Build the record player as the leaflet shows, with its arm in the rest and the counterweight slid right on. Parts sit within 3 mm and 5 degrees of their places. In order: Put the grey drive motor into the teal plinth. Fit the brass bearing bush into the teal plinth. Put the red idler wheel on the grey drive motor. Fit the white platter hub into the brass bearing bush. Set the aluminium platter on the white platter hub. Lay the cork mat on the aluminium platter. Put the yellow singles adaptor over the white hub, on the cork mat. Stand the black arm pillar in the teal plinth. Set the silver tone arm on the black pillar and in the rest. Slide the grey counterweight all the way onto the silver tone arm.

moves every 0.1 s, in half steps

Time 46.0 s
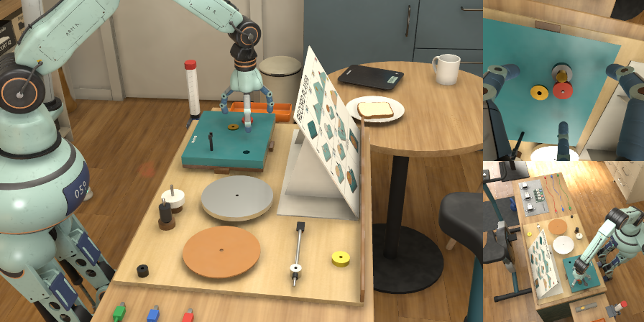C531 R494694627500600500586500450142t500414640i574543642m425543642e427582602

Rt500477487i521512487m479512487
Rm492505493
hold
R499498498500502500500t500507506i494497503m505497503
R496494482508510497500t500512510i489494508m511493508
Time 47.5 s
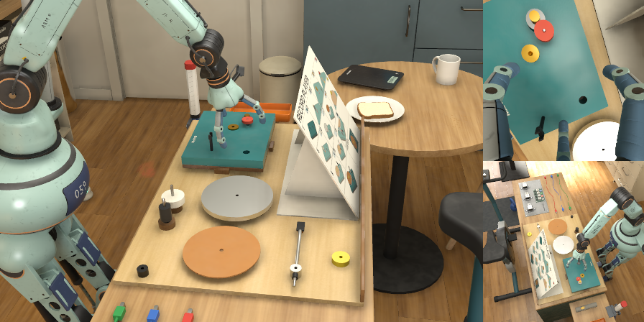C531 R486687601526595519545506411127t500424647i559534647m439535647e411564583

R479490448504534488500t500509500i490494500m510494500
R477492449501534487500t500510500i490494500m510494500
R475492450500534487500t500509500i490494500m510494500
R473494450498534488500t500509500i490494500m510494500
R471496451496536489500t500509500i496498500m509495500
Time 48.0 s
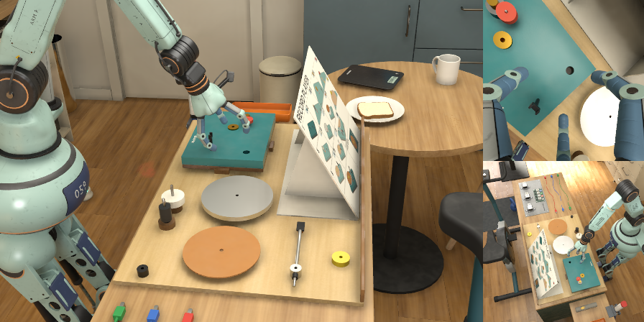C531 R480685587542590510514504401096t500437647i545526647m453527647e402558580

R471496449494536489500t500509500i496498500m504498500
R467498446492534490500t500509500i497498500m504498500
R465500445490534491500t500510500
R465502447488534492500t500499500
R463502445485534495500t500502499i493496499m508496499
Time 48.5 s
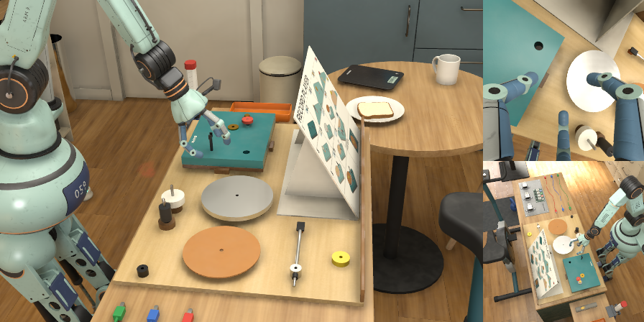C531 R471683572550586488481497402079t500450647i540523647m460523647e396555579

R461502446483534495500i499499500m501499500
R462504448482534498500t500507499i495497499m504497499
R462504448480534499500t500504500i503502500m497502500
R462504448481532501500
R462502450479532501500
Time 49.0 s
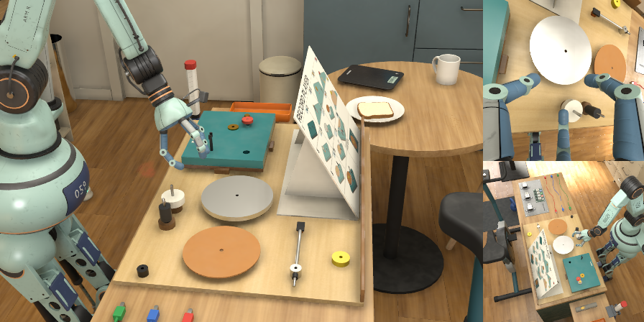C531 R461684558545581462454484412072t500454646i537521646m463522646e396555580

R462504450478532504500
R466504455479530506500
R470504458479530506500
R474504465481526505500
R486502480488514502500
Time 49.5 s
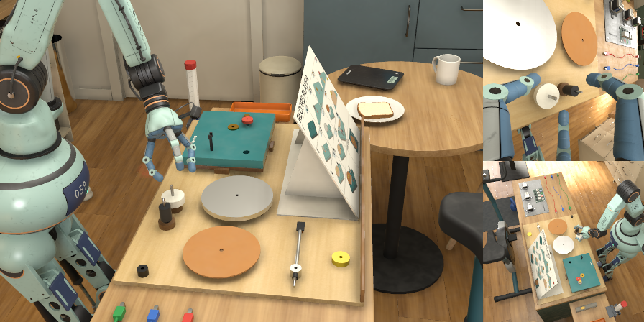C531 R450684544526571435432466435076t500454646i540523646m461523646e403559581

R495500493
hold
hold
R493524494
R490548489
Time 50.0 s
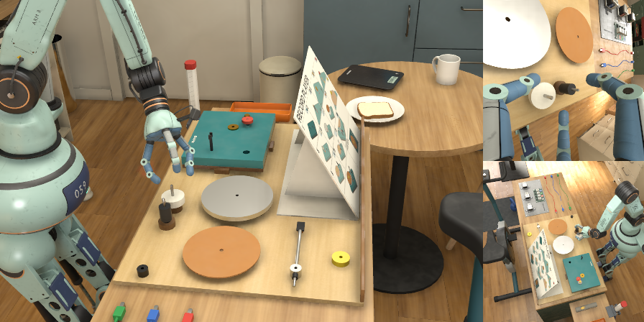C531 R450685543525570433430465437076t500454646i540523646m461523646e406560581

R492552490
R493546494
R494538496
R497530499
R500516500
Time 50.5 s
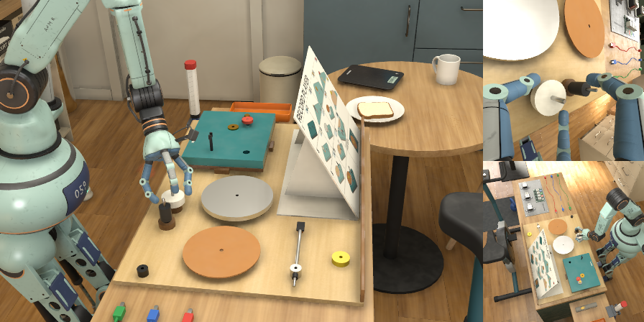C531 R447698540525570433431465437076t500454646i540523646m461523646e417569581

hold
R500500500
hold
Rt500506500i496498500m504497500
Rt500510500
Rt500505500i496498500
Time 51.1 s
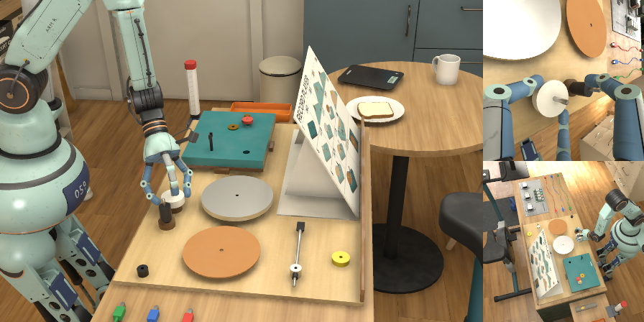C531 R448699540525570433431465437069t500459646i537522646m463521646e418569581

Rt500505500i496498500m504498500
Rt500499500i496498500m504498500
Ri496498500m504498500
Rt500503500i498499500m502498500
Rt500508499i495497499m505496499
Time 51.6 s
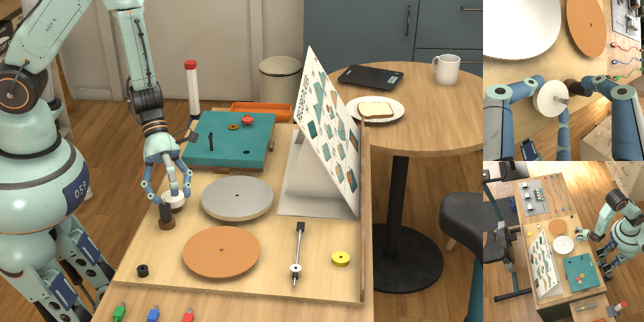C531 R448699540525570433431465437061t500460647i532519646m466520647e418569581

R500496500t500510498i492495498m508495498
R500474500m509494498
R501452504t500510498i493496498m511492497
R509446518502490499500i496498499m510491497
R521450533504476499500m509490497
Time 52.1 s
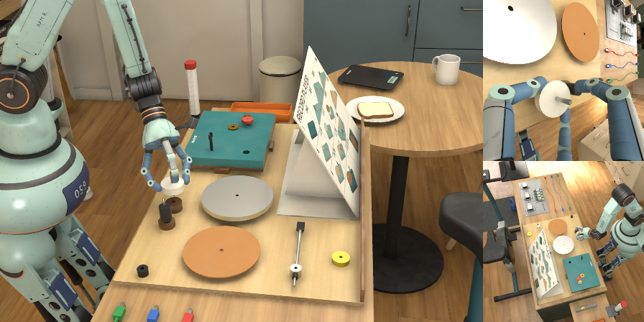C531 R449689543529571435434466433052t500464646i523514644m468522646e409562581

R530458547503468497500t500507499i501501501m506490498
R535470553503464497500t500505499i504502501m504491499
R538480556505464496500t500504499i505503501m502493499
R539484558504464494500t500503499i505503501m502494499
R540484562504462494500i504502501m502495499
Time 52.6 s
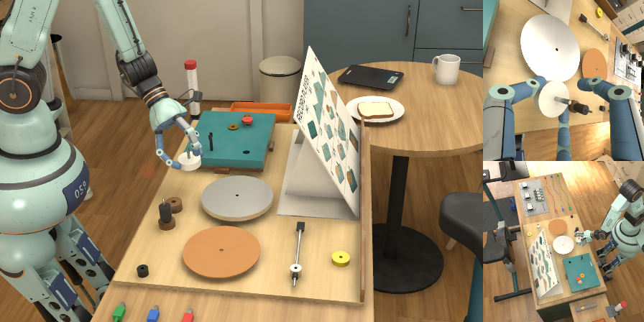C531 R460682559551571451459470414057t500462647i528516645m466520647e399556583

R540486562503462497500t500506499i500499500m506493498
R538486563503462497500t500509498i495497499m510492497
R539486565503460497500m511491497
R535490566503462497500t500509498
R534490569501462497500t500508498m508491498
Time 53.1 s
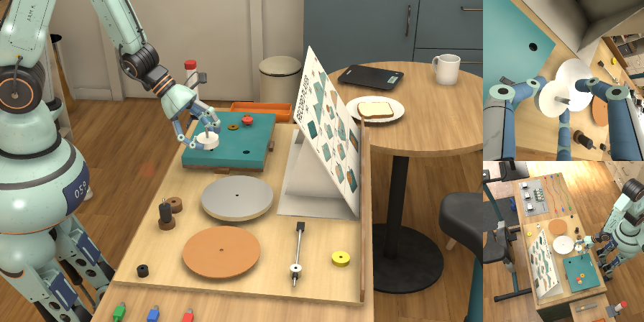C531 R471679578566570474492472404053t500463647i524514645m468521646e396555585

R532492569500462500500t500506498i502501500m505492498
R530494570500462500500t500505499i504502501m503493499
R529496572499462498500t500504499i505503501m502494499
R527496573499462498500i503502501m504494499
R524498572498462501500t500507498i498499499m508492497
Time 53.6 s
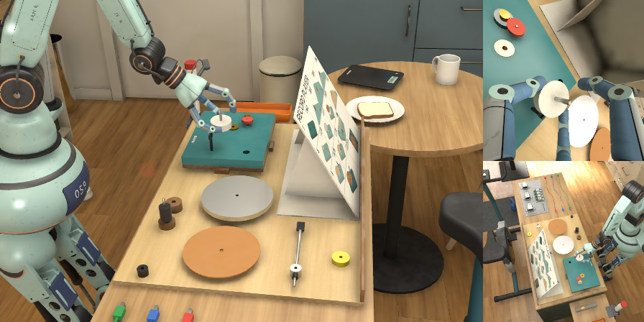C531 R479677598572570498526471408057t500463647i528516646m466520647e397556587

R521500573496462501500t500509498i495497498m510491497
R520502576496462500500
R520504576496462500500
R517510575494462500500i499499500
R514518567494466500500t500508498i500500501m508490498
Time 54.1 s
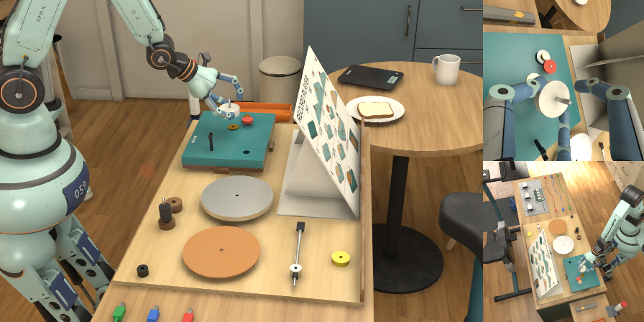C531 R484679617569570517554466423052t500463647i523513644m467521646e401559591

R511530547496476500500t500507498i502501501m507491498
R506538528497486499500t500506499m506492499
R502526512t500505499i503502501m505493499
Ri503502501m504493499
R500500500t500505499i503502501
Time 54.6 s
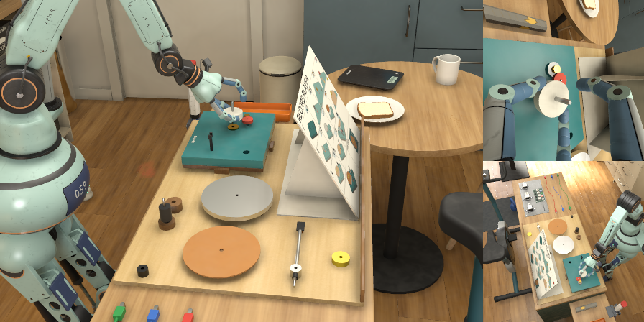C531 R485685625567571524562464431055t500463647i526515645m466520647e408563594

Ri501501500
Rt500507499i499499500m507492498
R498504501501500497500t500507498i497498499m508491497
R498508501t500508498m509491497
R498510501499500498500t500507499i499499500m507492498
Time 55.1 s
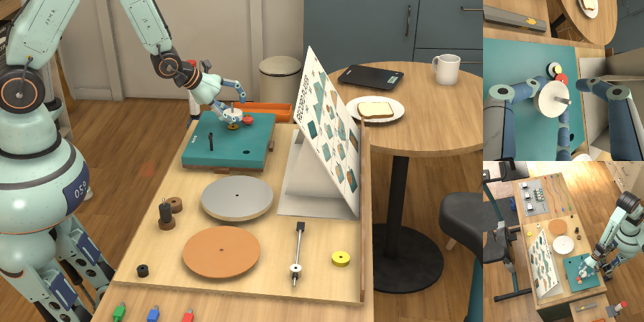C531 R485686625568569524562464430054t500463647i525514645m466520646e409564595

R500512500t500506498i501501500
R500516500t500506499m505493499
R500516500t500505499i503502501m504494499
Rt500506499i501501501m505493499
Rt500507499i499500500m507492498
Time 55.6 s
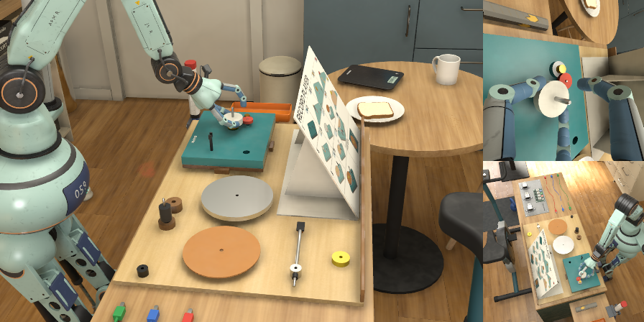C531 R485690625568569524562463430056t500463647i527516646m466520647e412566596

Rt500507498i498499499m508492498
Ri499499499m507492498
R500502500t500505498i502501500m505494498
R500508500t500504499
R500514500t500506499i500499500m507492498
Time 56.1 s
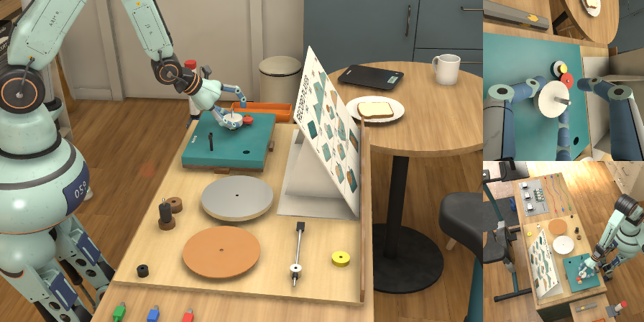C531 R485690625568569524562463430056t500463646i527516645m466520647e412567596

R500516500t500508498i496498499m510491497
R500514500t500509498
R499510498m510491497
hold
Rt500508498i500500501m507490498
Rt500507499i502501501m506491499
Rt500505499m504494499
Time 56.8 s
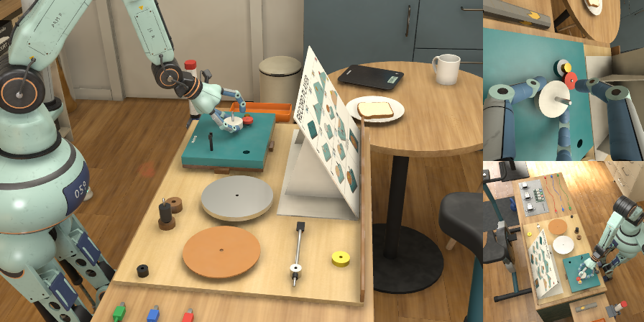C531 R485693625568569524562463430053t500463647i525514645m467521647e415568597

R500500500t500502500i500500499m502498500
Rt500499500i500500499m499500500
Rt500497500i502501500m497501500
R500494500t500495499i504502500m496502499
R500472500t500483500i519511502m484507500
R500446500t500473500i529517502m476512500
R499432498t500466500i536521502m469516500
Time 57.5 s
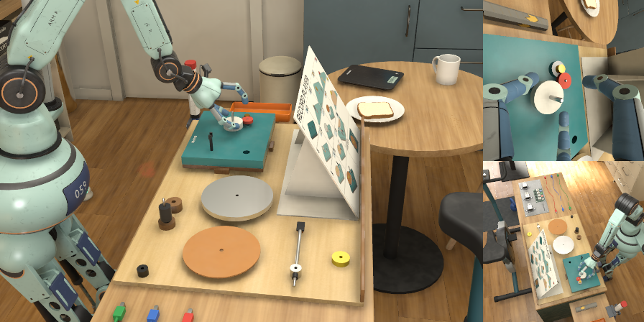C531 R485687625568569524562463430087t500446647i540523647m453528647e410564595

R497434492496498501500t500466496i537521496m468518494
R490454467486492507500t500465487i536520487m467519485
R482478440475488513500t500468481i533519481m471517482
R481500426472486517500m481511486
R486516422471484519500
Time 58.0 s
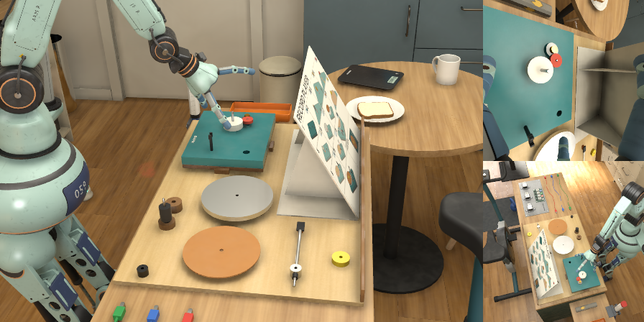C531 R481677614560578518570459442142t500398634i592553632m407554631e398556588

R493524417472482521500
R496526414472482523500t500498497
R502526408475482524500
R507526404477480524500
R510526405479478525500
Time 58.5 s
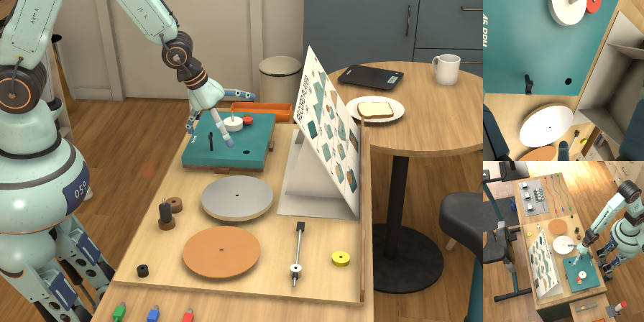C531 R480684590540591506587464466142t500392627i596555629m405555629e402558582

R511528409484480525500
R511524421486482520500
R509518439491484516500
R507514450492488514500
R507514450494488513500
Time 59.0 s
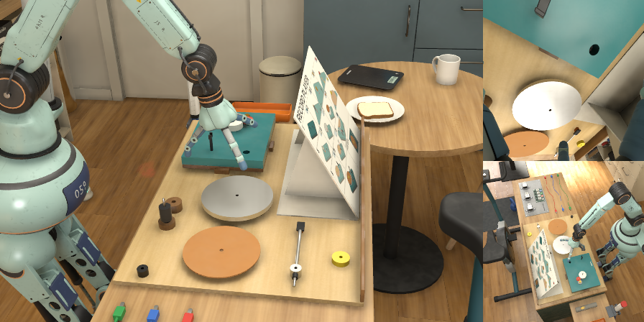C531 R482690571523597501596478483142t500392627i596555629m405555629e411564575

R509514450494486513500
R509516450497486514500
R507516450497488514500
R508516448497486514500
R513520436497482516500
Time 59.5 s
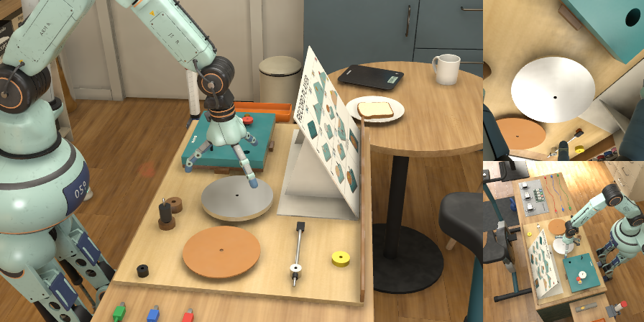C531 R484694557510599500599490497142t500392627i596555629m405555629e418571569

R512522427500480517500
R507514450500486511500
hold
hold
hold
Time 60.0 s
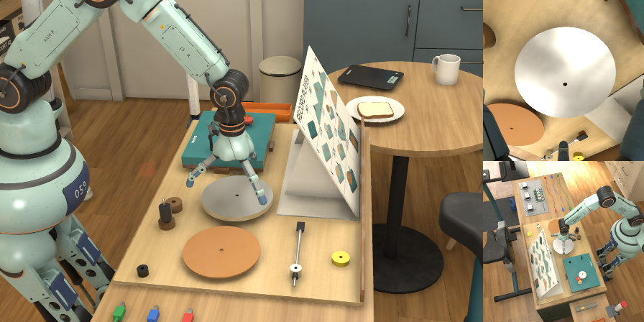C531 R485698546500600500600500508142t500392627i596555629m405555629e423577563

hold
hold
R503526501
R503548503
R505548502
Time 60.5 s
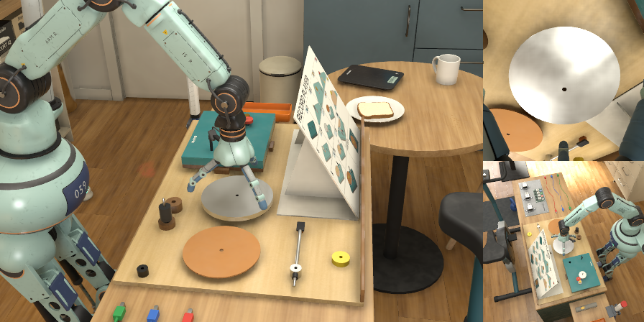C531 R486703546500600500600500508142t500392627i596555629m405555629e426580563

R502534499
R500520500
hold
hold
hold
Rt500512510i488493508m511493508
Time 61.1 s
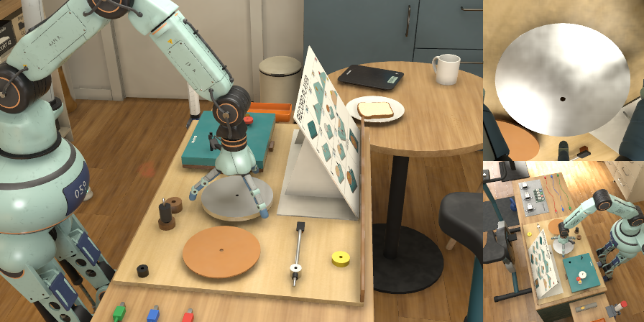C531 R486708546501600500600500508142t500392627i596555629m405555629e428582563

hold
Rt500512509i490494507m511494508
Rt500512508i491495507m509495507
Rt500510507i490494508m511494508
Rt500509507i490494508m510494508
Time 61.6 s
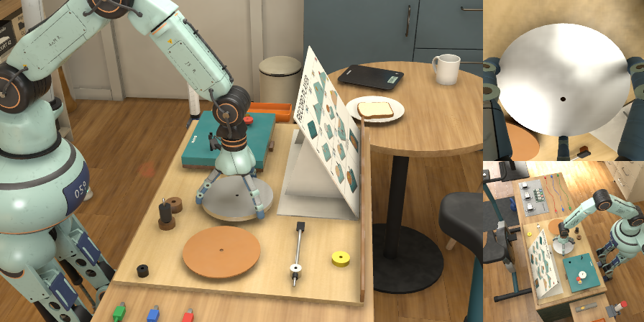C531 R486708546500600500600500508142t500408640i581547640m419547640e428582562

R500500500t500499499i499499500m502499501
Rt500502500i495497502m506496503
Rt500505501i492495503m509494504
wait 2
Rt500505502
Rm508495504
hold
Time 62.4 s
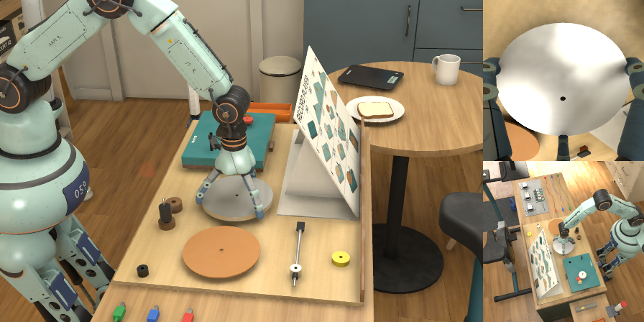C531 R486708546501600500600499508142t500407640i580545640m420545640e428582563

hold
Rt500512505i485492507m516490507
R500496500t500521508i473485510m528484510
R499474509t500524508i469482510m531481510
R499448522
R499432543
R498426563
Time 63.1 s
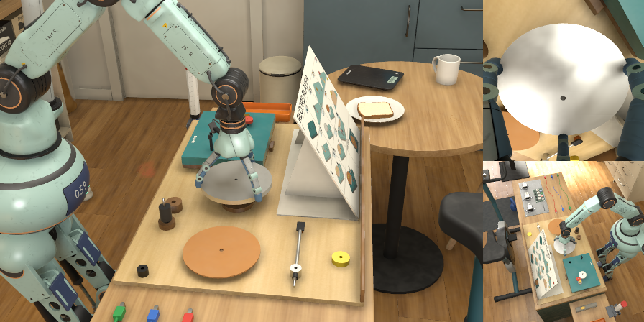C531 R486699551501600500600499508142t500409640i578545641m421545641e424577566

R497430578
R496438589
R495444596
R496448598
R496456599
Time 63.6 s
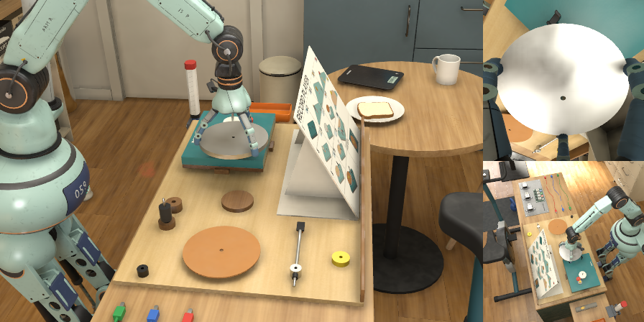C531 R485682578501600499600499508142t500409640i578545641m421545641e416567578

R496462604
R496468606
R496478604
R495486606
R496494606t500523507i471481509
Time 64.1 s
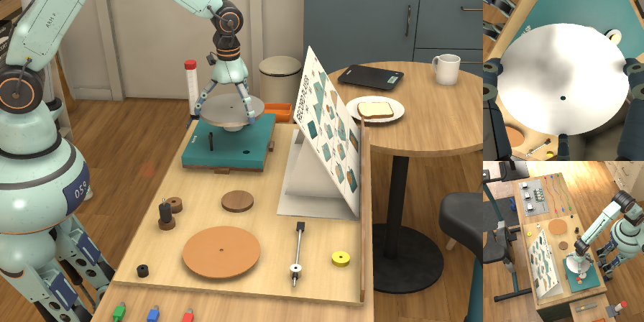C531 R484677608501600499600499508142t500409640i578545641m421545641e413566589

R497502595
R496512581
R497526555
R498536529
R499524509
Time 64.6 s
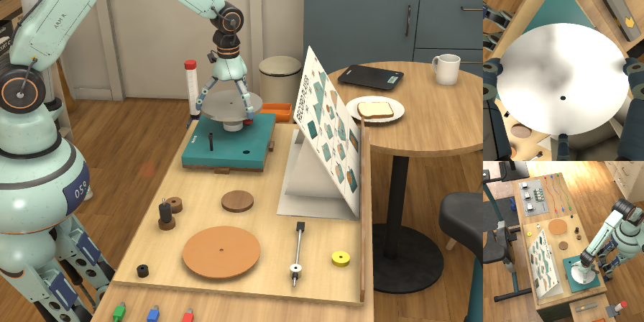C531 R483684624500600499600500508142t500409640i579545641m421545641e416570598

hold
R499494498
Rt500524508i472482509m529481509
R500496500
R500498500
R500502500
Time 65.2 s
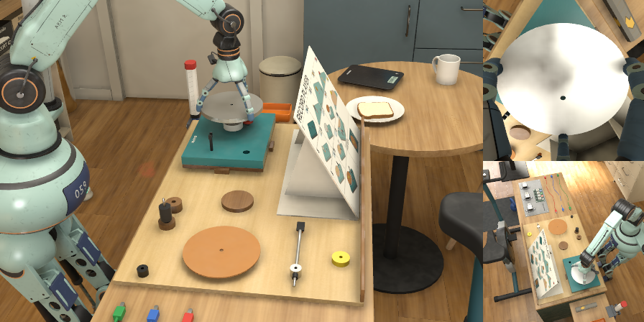C531 R483684624501600500600499508142t500409640i579545641m421545641e417571598

R500506500
R500508500
R500510500
R500510500
hold
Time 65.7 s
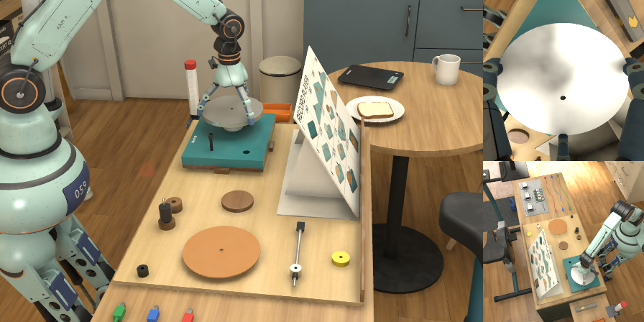C531 R484688624500600500600500508142t500409640i579545641m421545641e419573599

hold
Rt500525508m528480509
hold
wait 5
R497508499
R497520499
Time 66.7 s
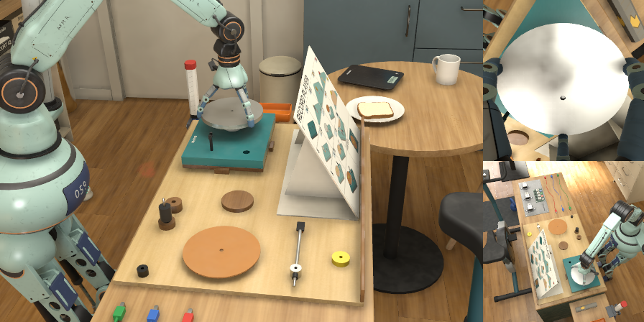C531 R483689624501600500600499508142t500409640i579545641m421544641e419573599

R500526500
R500522500
R500512500
Rt500526508i473482509m527481509
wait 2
R500500500t500513505i487491506m513490506
Rt500499500i500500501m500500501
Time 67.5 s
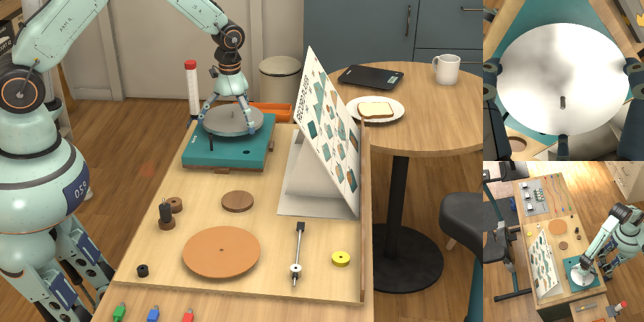C531 R484695624501600500600499508142t500408640i579545640m420545640e421576600

Rt500498499i502501499m498501499
R497494499t500496497i503502497m497502497
R497470499t500489491i510506493m491505493
R500448494t500485488i516510487m486509489
R499448468t500489491i511507492m490507492
R496464437t500496496i504503496
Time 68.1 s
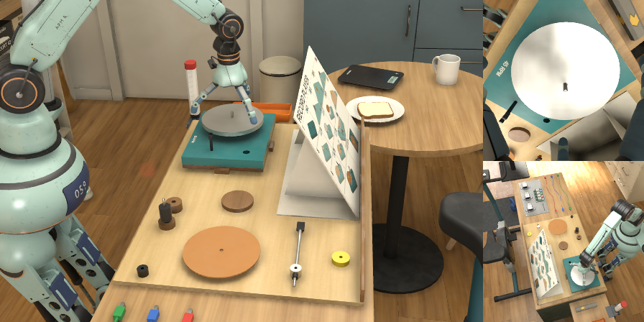C531 R483686621501600500600499508142t500393629i594554630m408553631e417571597

R495484412m499501499
R495502400
R495512393t500500501
R496514391
R496514391
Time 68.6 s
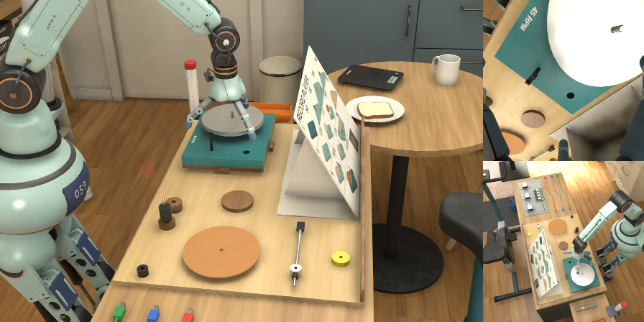C531 R482686594501600500600499508142t500393629i592553631m407554630e415567585

R496514391
R495514393
R494516391
R494514391
R494514391
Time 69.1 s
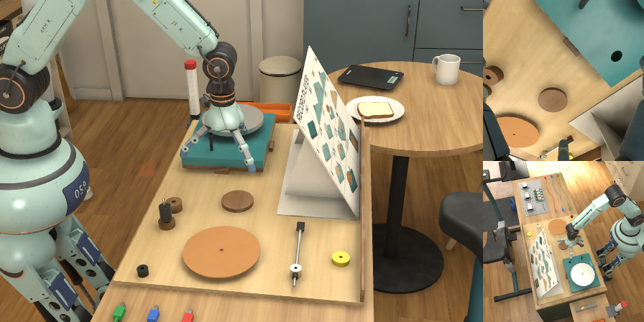C531 R480690563501600500600499508142t500393629i592553631m407554630e416568572

R494514391
R495514393
R495516393
R496516391
R496514391
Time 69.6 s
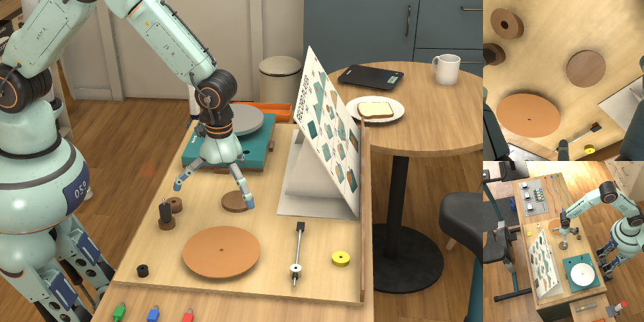C531 R478694533500600500600500508142t500393629i592553631m407554630e418573558

R496514391
R494514391
R495514393
R495514400
R497512416
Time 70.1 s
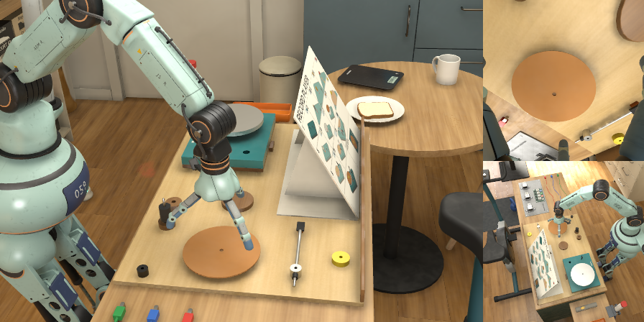C531 R477698504500600500600500508142t500393629i592553631m407554630e420582543

R499508451
R499502485
hold
hold
hold
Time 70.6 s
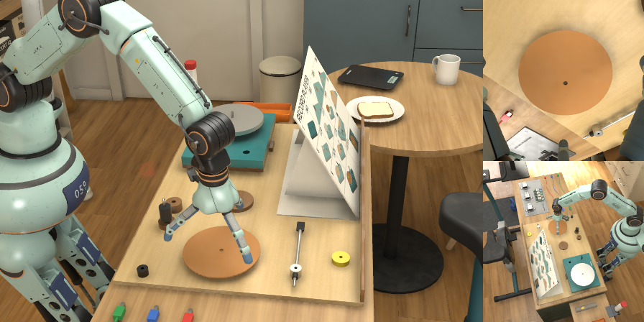C531 R476699497500600500600500508142t500393629i592553631m407554630e420585540

hold
R503500501
hold
hold
hold
R501526502t500504503i495497503m505497503
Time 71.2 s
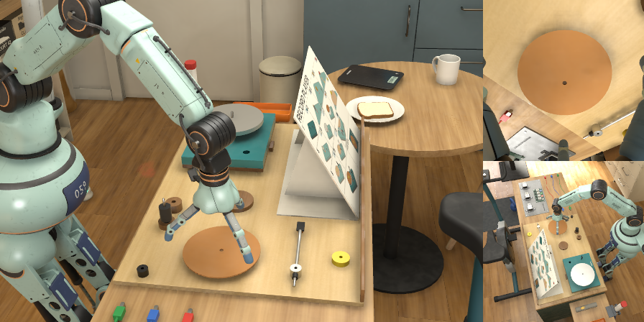C531 R477699497501600499600499508142t500393629i592553631m407554630e420585540

R503548503
R503548501t500505504m505497503
R502536499t500506504i494497504m505497504
R500518500t500502502i501500500m500500501
Rm499500500
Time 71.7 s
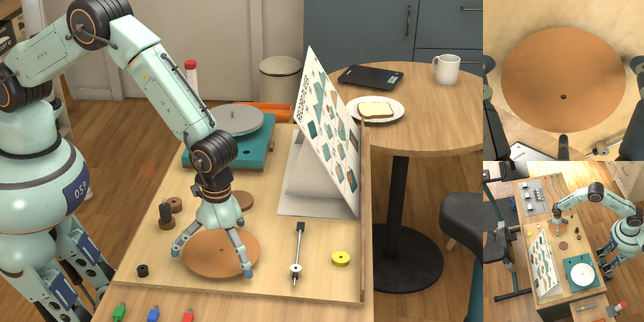C531 R477709498500600500600500508142t500400634i586550635m413550635e424590538

hold
R500500500i501500499
Rt500506505i496498503m503498502
Rt500513509i490495508m509495507
Rt500513509i490495508m509495507
Rt500511507i489494508m512494508
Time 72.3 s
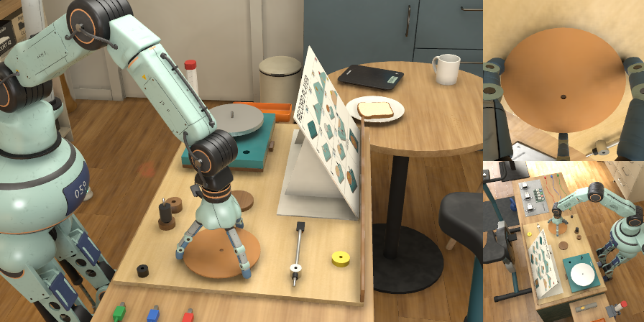C531 R477709498500600500600500508142t500409642i581547640m418547640e423590538

Rt500502501i495497503m505497503
Rt500504501i492495504m508496504
Rm507496503
Rt500506502
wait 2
R500496500
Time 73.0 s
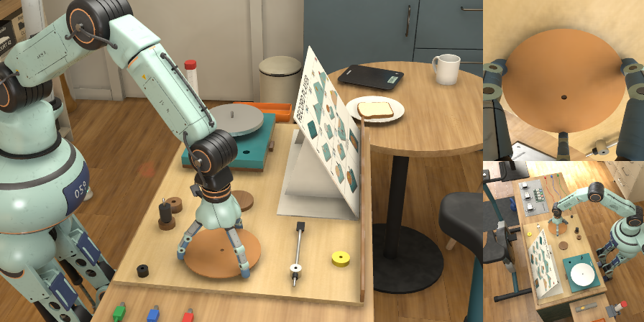C531 R477709498501600500600499508142t500413643i578545642m422545642e423590538

R501490502m507496504
R500470513
R501452525
R502448551
R504458573
